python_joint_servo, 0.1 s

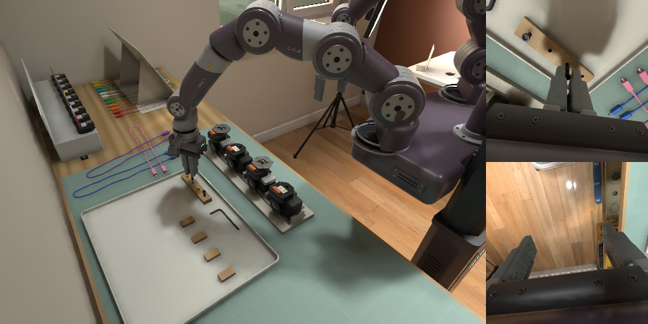R joints -39 22 9 110 0 40 39, 348 45 220, 0 0 -100, 0 100 0, 94. L joints 43 57 8 77 1 38 -102, 416 525 68, 1 0 -100, 85 53 0, 9. Torso joints 760. Base. Camera -256 793 657, 65 -44 -62, -56 -83 0
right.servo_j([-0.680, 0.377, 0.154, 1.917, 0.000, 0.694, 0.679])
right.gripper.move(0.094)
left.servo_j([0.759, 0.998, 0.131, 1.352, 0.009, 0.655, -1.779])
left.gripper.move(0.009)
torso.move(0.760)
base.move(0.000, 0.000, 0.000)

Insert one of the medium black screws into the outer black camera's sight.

left.servo_j([0.760, 0.897, 0.129, 1.418, 0.009, 0.697, -1.780])
left.gripper.move(0.000)
